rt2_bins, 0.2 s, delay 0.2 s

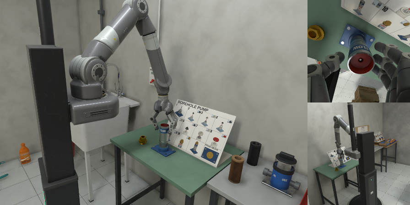R 498 49 153, 4 -6 -100, 57 -82 8, 66, tips 0 -45 175, 30 43 178, 0 44 178, -30 43 178. Base. Camera -174 -838 659, 53 79 -30, 84 -55 4

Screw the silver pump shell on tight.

0 127 127 128 129 128 215 144 128 128 128 128 128 128 128 128 128 128 128 128 128 128 128
